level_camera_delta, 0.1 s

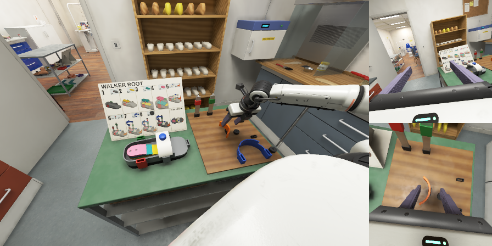R 243 440 492, -8 91 40, 98 0 20, 64. L -490 165 -66, -6 7 100, 100 6 6, 128. Base. Head -35 42. Camera 526, 0 67 75, 100 0 0

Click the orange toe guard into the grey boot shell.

R500524499500501500466 L500500500500500500500 B500500500 E501500
